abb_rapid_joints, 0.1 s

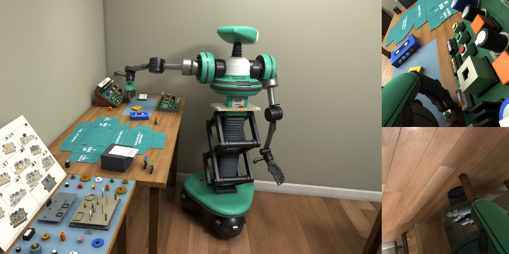R joints -21 8 0 48 0 -79 40, -200 -287 452, -95 32 -1, -20 -63 -75, 96, tips 15 -12 123, 21 106 124, 4 106 125, -13 107 122, -28 104 102. L joints 95 73 -110 50 87 -105 153, 337 670 817, -1 0 -100, 100 -6 -1, 26, tips 15 -26 124, 24 -67 125, 6 -67 125, -10 -40 66, -22 -39 60. Torso joints 211. Base. Camera -1738 703 1546, 89 -22 -41, -21 -98 7
T_ROB_R: MoveAbsJ [-21.3,8.0,-0.4,47.5,-0.2,-78.9,40.4], vmax, fine, tool0;
T_ROB_R: g_MoveTo 96.0;
T_ROB_R: Set_thumb [15.0,-12.1,123.0];
T_ROB_R: Set_index [21.1,105.7,124.2];
T_ROB_R: Set_middle [4.0,106.4,125.3];
T_ROB_R: Set_ring [-12.5,106.8,121.6];
T_ROB_R: Set_little [-28.1,104.4,102.2];
T_ROB_L: MoveAbsJ [95.4,72.5,-109.8,50.0,87.3,-104.8,152.6], vmax, fine, tool0;
T_ROB_L: g_MoveTo 25.5;
T_ROB_L: Set_thumb [15.2,-26.4,124.0];
T_ROB_L: Set_index [24.0,-67.1,125.5];
T_ROB_L: Set_middle [6.4,-66.8,125.1];
T_ROB_L: Set_ring [-10.0,-40.1,65.8];
T_ROB_L: Set_little [-21.5,-39.0,59.5];
Set_torso [211.2];
Set_base [0.0,0.0,0.0];

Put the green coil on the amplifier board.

T_ROB_R: Set_thumb [14.9,-12.0,123.1];
T_ROB_R: Set_index [21.1,105.6,124.2];
T_ROB_R: Set_middle [3.9,106.3,125.3];
T_ROB_R: Set_ring [-12.6,106.7,121.6];
T_ROB_L: g_MoveTo 19.0;
T_ROB_L: Set_thumb [15.2,-29.3,124.0];
T_ROB_L: Set_index [24.0,-62.2,125.4];
T_ROB_L: Set_middle [6.4,-61.9,125.1];
T_ROB_L: Set_ring [-10.0,-40.1,65.6];
T_ROB_L: Set_little [-21.3,-39.0,59.6];
